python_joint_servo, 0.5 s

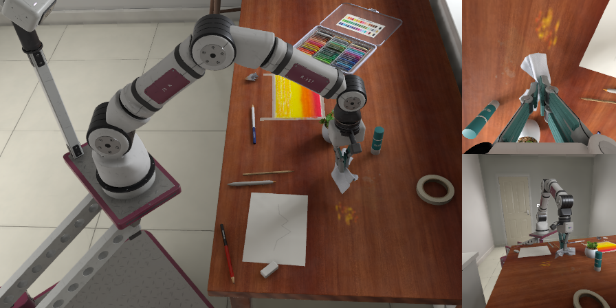R joints 41 43 0 80 0 56 -102, 772 -401 83, 0 -1 -100, -87 49 -1, 3. Torso joints 338. Camera -1 -1014 1162, 38 57 -73, 78 -62 -7
arm.servo_j([0.709, 0.750, -0.007, 1.398, -0.001, 0.985, -1.776])
arm.gripper.move(0.003)
torso.move(0.338)

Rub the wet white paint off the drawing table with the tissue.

arm.servo_j([0.710, 0.759, -0.003, 1.547, -0.005, 0.832, -1.770])
arm.gripper.move(0.005)
